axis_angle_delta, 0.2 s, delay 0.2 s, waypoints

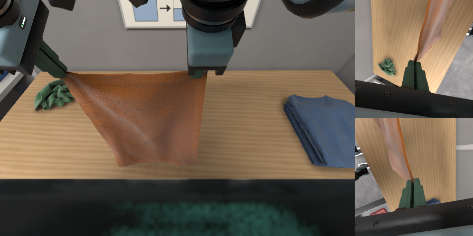R 348 -35 1246, 37 1 -93, 93 1 37, 3. L 348 221 1246, 37 5 -93, -93 0 -37, 2. Base. Head 0 52. Camera 89 0 1433, 62 0 -79, 0 -100 0

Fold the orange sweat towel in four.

right position: 0.1 0.3 -2.0; rotation: 0.13 0.98 0.16 2.3; gripper: 0.4
left position: 0.2 0.3 -1.9; rotation: 0.03 0.93 0.36 1.9; gripper: 0.2
base: 0.0 0.0 0.0
